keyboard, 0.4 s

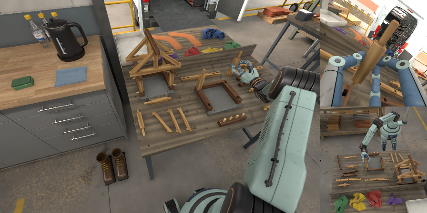R 459 549 733, -34 0 94, 94 1 34, 17, tips 0 -26 147, 6 11 142, -6 10 142. Base. Head -17 53. Camera 1526, 0 80 61, 100 0 0

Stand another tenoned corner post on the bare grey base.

> x15 B -4 15 0.0
